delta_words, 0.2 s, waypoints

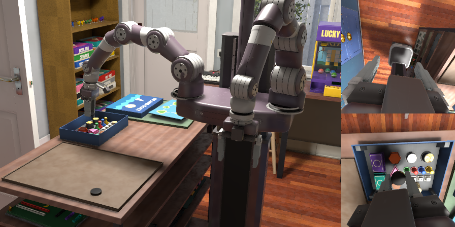R -375 633 1746, -9 100 2, 23 0 97, 38. L 211 524 1053, 0 100 0, -92 0 39, 94. Base. Camera 738, 1 34 94, 100 -2 0

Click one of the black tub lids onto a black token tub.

R left 14 down 15 away 46 tipaway 1 cw 1 close 10 B500500500
